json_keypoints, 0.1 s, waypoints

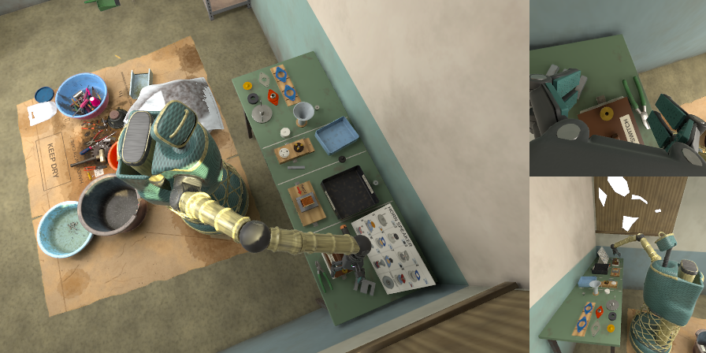R 855 -536 134, -11 -56 -82, -99 16 2, 112. Base. Camera 518 -550 1648, -5 31 -95, 100 6 -3
{"arm": {"points": [868.3, -469.4, 232.9, 920.4, -546.5, 132.4, 790.0, -525.7, 135.7]}, "base": [0.0, 0.0, 0.000]}

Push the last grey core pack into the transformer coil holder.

{"arm": {"points": [933.2, -502.0, 226.5, 987.6, -578.5, 126.8, 857.0, -559.9, 128.6]}}
